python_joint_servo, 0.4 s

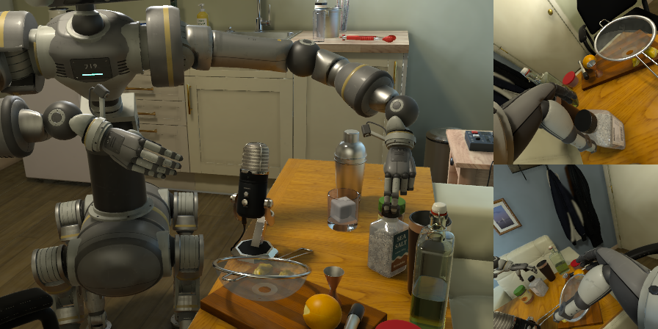R joints 104 28 -82 114 -132 30 -81, 591 167 932, -34 82 -46, 93 38 0, 81, tips 12 -10 103, 18 89 104, 3 90 105, -11 90 102, -24 87 86. L joints -3 83 20 65 128 -53 -69, 546 644 774, 1 0 -100, -92 39 -1, 78, tips 13 5 104, 20 -86 105, 5 -85 105, -9 -35 54, -19 -33 49. Torso joints 117. Camera 1559 193 1253, -93 12 -34, 14 99 -3
right.servo_j([1.808, 0.481, -1.433, 1.996, -2.301, 0.520, -1.412])
right.gripper.move(0.081)
right.move_thumb(0.012, -0.010, 0.103)
right.move_index(0.018, 0.089, 0.104)
right.move_middle(0.003, 0.090, 0.105)
right.move_ring(-0.011, 0.090, 0.102)
right.move_little(-0.024, 0.087, 0.086)
left.servo_j([-0.046, 1.441, 0.356, 1.136, 2.236, -0.925, -1.206])
left.gripper.move(0.078)
left.move_thumb(0.013, 0.005, 0.104)
left.move_index(0.020, -0.086, 0.105)
left.move_middle(0.005, -0.085, 0.105)
left.move_ring(-0.009, -0.035, 0.054)
left.move_little(-0.019, -0.033, 0.049)
torso.move(0.117)

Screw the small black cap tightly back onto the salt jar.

right.move_thumb(0.013, -0.010, 0.103)
right.move_little(-0.024, 0.088, 0.085)
left.servo_j([-0.212, 1.265, 0.870, 1.388, 1.863, -1.136, -0.924])
left.gripper.move(0.081)
left.move_thumb(0.013, 0.010, 0.104)
left.move_index(0.020, -0.089, 0.104)
left.move_middle(0.005, -0.090, 0.105)
left.move_ring(-0.009, -0.034, 0.055)
left.move_little(-0.018, -0.033, 0.049)
